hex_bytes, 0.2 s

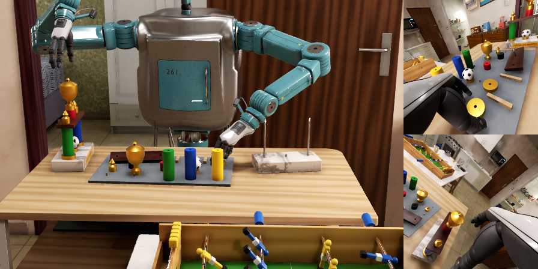R -451 300 1930, 0 100 0, -18 0 -98, 96, tips 15 -12 123, 21 106 124, 4 106 125. L 52 587 1775, -35 91 24, 56 0 83, 39, tips 15 -10 125, 15 -84 125, 6 -43 74. Base. Camera 617, 0 27 96, 100 1 0

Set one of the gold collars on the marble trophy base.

8008008008008008000008008008008008008008008008007E57FC83D800800800973800800800800800800800800800800800800
